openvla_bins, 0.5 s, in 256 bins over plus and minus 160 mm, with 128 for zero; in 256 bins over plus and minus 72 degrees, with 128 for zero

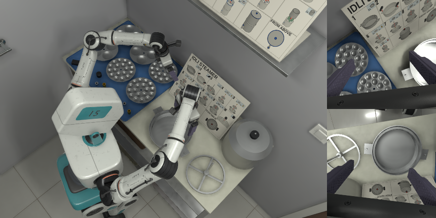R 94 58 1391, -6 46 88, -45 -81 39, 128. L 43 -213 1548, 27 36 89, 29 85 -43, 128. Base. Camera 2394, 6 -46 -88

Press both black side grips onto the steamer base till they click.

128 128 128 128 128 128 255 128 127 128 129 128 128 255 128 128 158
